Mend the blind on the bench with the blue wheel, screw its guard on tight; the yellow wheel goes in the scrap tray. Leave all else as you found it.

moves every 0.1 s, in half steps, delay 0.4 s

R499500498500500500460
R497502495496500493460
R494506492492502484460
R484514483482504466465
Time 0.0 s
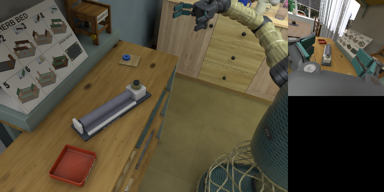C545 R547598456423507437436499577112e685644551

R474524475472508447500
R467530472468514435500
R466530470467518433500
R468530469467522432500
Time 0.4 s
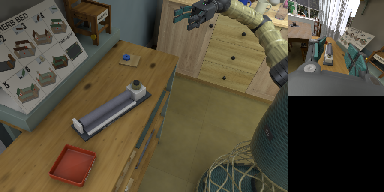C545 R546600455423513437438513578055e682641552

R468530469467528432500
R467530468467532429500
R466532466467538429500
R465534467470544430500
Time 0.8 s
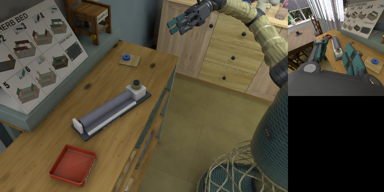C545 R539606449428535440465556575052e667632554

R465534467471548432500
R464534465473554431500
R463534463475560432500e391454473
R461536464479566434500e389456465
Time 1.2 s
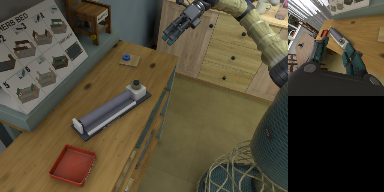C545 R531614442437558448520577561052e647623553

R463536463483570437500e390454458
R463536463485574438500
R467530467491568448500
R477520478496550466500
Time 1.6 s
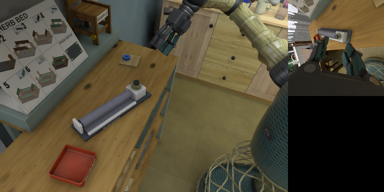C545 R523621435451578460576560525052e624614547

R486512487499534480500
R490510489501526484500
R488512486501526484500
R488512486501526484500
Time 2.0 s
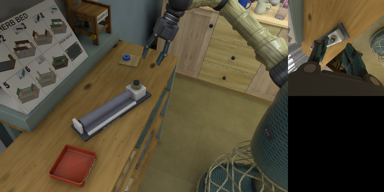C545 R516628428468591473594528480052e606605538

R490510485500522487500e485452476
R494508480499514489500e502420474
R499502480499506494500e516406474
R499500489501504497500e525404474
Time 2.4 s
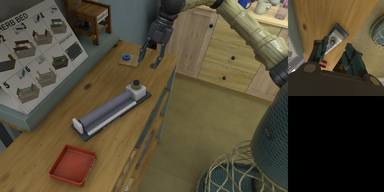C545 R514630426474594479591517462052e599601533

R497500504502508499500e534404473
R497498511502510499500e533418476
R497498504501508497500e522438477
R496502497501506497500e509454479
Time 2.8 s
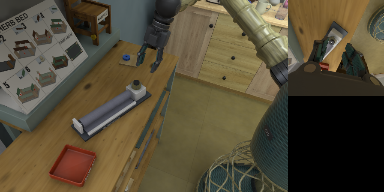C545 R513632423478596481589511455052e601582528

R497502495501504497500e505462479
R498500496501506497500e507462478
R499502498501506497500e506462477
R498502496501506497500e505460475
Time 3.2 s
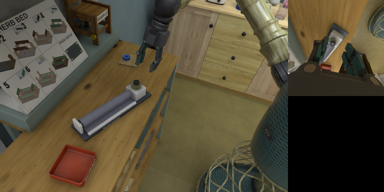C545 R512632424479596483586510450052e606568523

R497502495501506497500e504460473
R497502495501506497500e505462470
R498502496501506497500e507460469
R499502498501506497500e506464472
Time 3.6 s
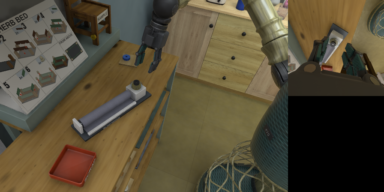C545 R512633424480597484584509446052e607560518

R498500496501506497500e504468473
R498502496501506497500e501472472
R496502497501506497500e501472472
R496500497501506497500e501472472
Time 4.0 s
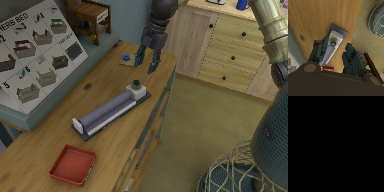C545 R511633423481597486581507442052e608552512

R498500496501506497500e500474473
R498502496501506497500e500474473
R498502496501506497500e500476473
R498502496500506496500e500478473
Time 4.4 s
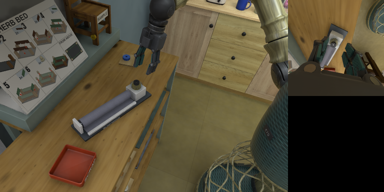C545 R510634423483598487579506439052e609546506

R498502496501506497500e500478473
R498502496501506497500e500478473
R498502496501506497500e498480474
R496502497501506497500e498482474
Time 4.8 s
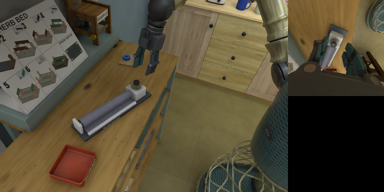C545 R510634422485598488576504435052e609541501

R496502497501506497500e498482474
R496502493502510495500e497468452
R493508490504520491500e493442404
R488512486507528487500e489430370
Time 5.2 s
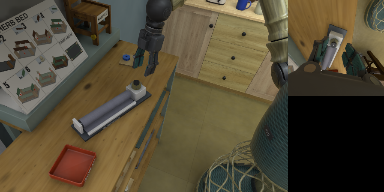C545 R509635422486598489573503432052e609536495

R487510484507532487500e485438359
R486510487507532487500e482452363
R487512489508530489500e482464370
R487512489506526490500e482476379
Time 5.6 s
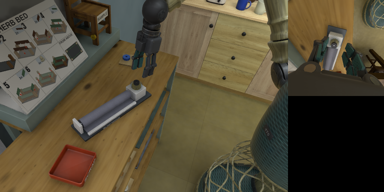C545 R508637420491599493563500423052e607526477

R493506490503518494500e489486418
hold
hold
hold
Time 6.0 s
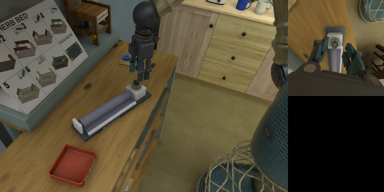C545 R505639418499600499544499410052e603518450

hold
hold
R498510501502500499487
R494522501
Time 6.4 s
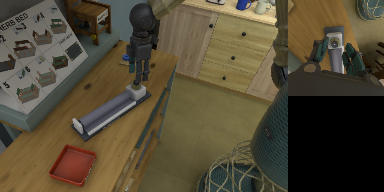C545 R505639417500600499541499409052e603517446

R493536499
R493542499
R496536502
R498524501
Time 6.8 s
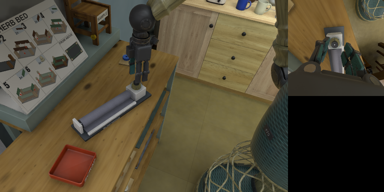C545 R504642417500600500541500409039e601518445

R502512499
hold
hold
R499498498500500500461
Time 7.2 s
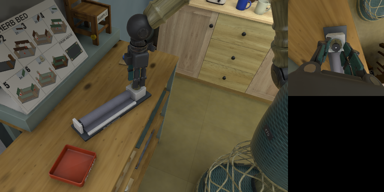C545 R503649418500600500541500409039e597520444

hold
hold
hold
hold
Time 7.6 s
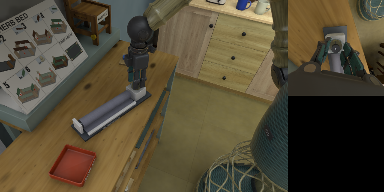C545 R503649418500600500541500409034e596521444

hold
R502500499500488500500
R502500499498474501500
R500500500498460501500
R500500500500446500500
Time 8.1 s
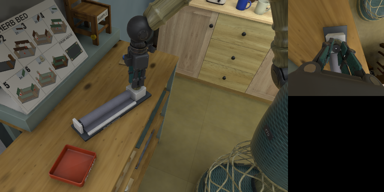C545 R503649418500600500541500409023e596521444

R500500500500424500500
R500500500498404501500
R500500500498394501500e488538585
R500500500498394501500
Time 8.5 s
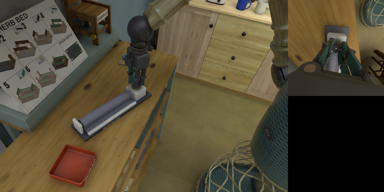C545 R503649417500600500565500424023e596522451

R498500501498394501500
R498500501498394501500
R498500501498394501500
R498500501498394501500
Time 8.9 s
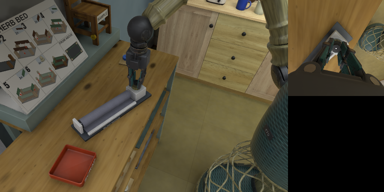C545 R503649417500600501599500488023e593530468

R498500501498394501500
R498500501498394501500
R498500501498394501500
R497500499498394501500
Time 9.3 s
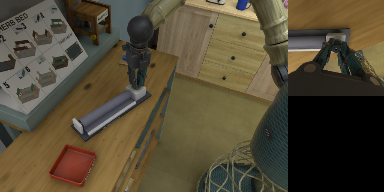C545 R503649417500600500578500562023e590541484

R497500499498394501500
R497500499498394501500
R497500499498394501500
R497500499498394501500
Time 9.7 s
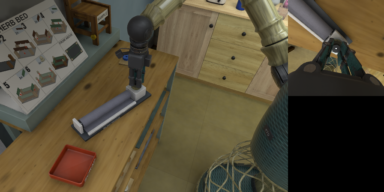C545 R503649418501600500511499599023e587551494

R497500499498392501500
R497500499498392501500
R499500498498394501500
R499500498498394501500
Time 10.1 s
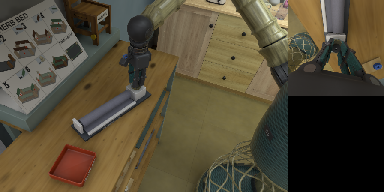C545 R503649418500600501437500578023e584561501

R499500498500394500500
R499500498500394500500
R499500498500394500500
R499500498500392500500
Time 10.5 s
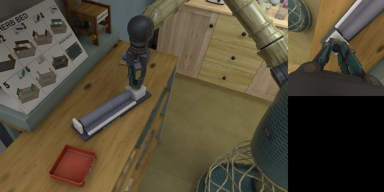C545 R503649418500600500400500509023e582569506

R502500499500392500500
R502500499500394500500
R502500499500394500500
R502500499500394500500
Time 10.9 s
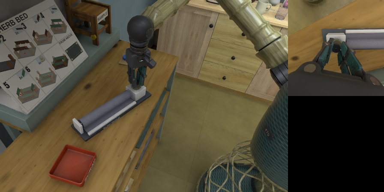C545 R503649418500600500423500436023e581576509

R503500501500392500500
R501500502500392500500
R501500502500394500500
R501500502500402500500
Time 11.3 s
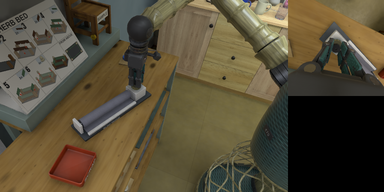C545 R503649417500600500492500400023e579581511

R501500502500438500500
R501500502500476500500
hold
hold
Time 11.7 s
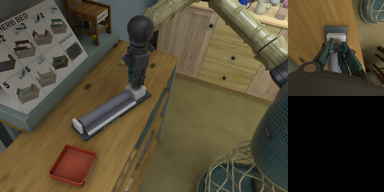C545 R503649417500600500564500423023e578586512

R502500504502502499514
hold
hold
hold
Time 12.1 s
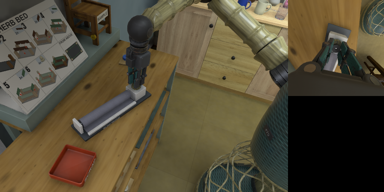C545 R503649417500600500572500430023e578587513

R501500497500508500500
R499500498500544500500
R499500498500582500500
R501498497500602500500
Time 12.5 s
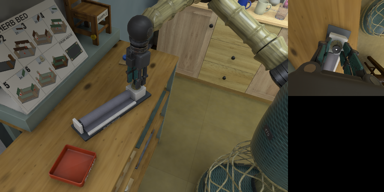C545 R503649418500600500571500430037e578587513

R502498499500606500500
R500498500500608500500
R500500500500608500500
R499500498500606500500
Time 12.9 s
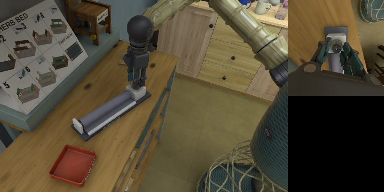C545 R503649417500600500528500404037e579583511

R501498497500606500500e505480493
R501498497500606500500
R502500499500606500500
R500498500500606500500
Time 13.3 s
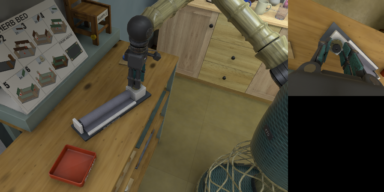C545 R503649418500600500451500413037e580577509

R502498499500606500500
R502500499500606500500
R499500498500606500500
R499498498500608500500
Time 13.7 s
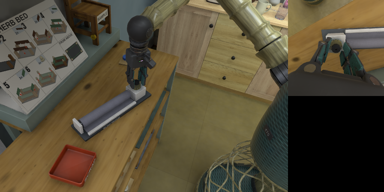C545 R503649418500600500404500473037e582572507

R499498498500610500500
R502498499500610500500
R502498499500610500500
R501500497500612500500
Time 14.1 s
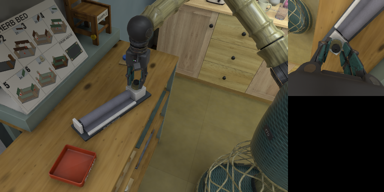C545 R503649418500600500413500550037e583565503

R499500498500612500500
R499498498500612500500
R502498499500612500500
R502498499500612500500
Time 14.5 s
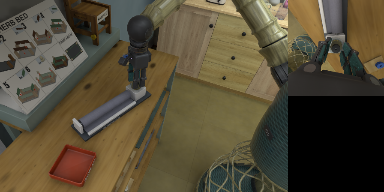C545 R503649417500600500478500598037e586556498

R501500497500612500500e516444444
R499500498500612500500
R499498498500612500500
R502498499499610498500
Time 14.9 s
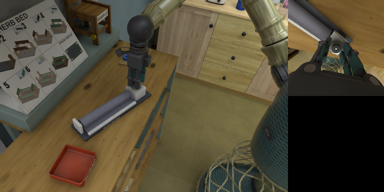C545 R503649418500600500558500582037e589546489

R502498499499610498500
R499500498502612499500
R499498498502612499500e515452404
R501500497502606499500
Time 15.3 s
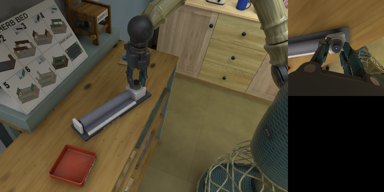C545 R503649417500600499599500513037e592534476

R502498499500594500500
R500500500500584500500
R500500500500562500500e506478429
R500500500500530500500
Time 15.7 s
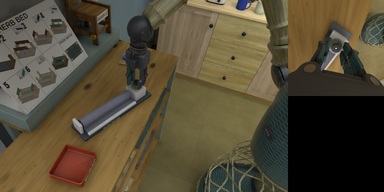C545 R503649417500600500577500436037e595525457

hold
R501500502
R500500500500498500463
hold
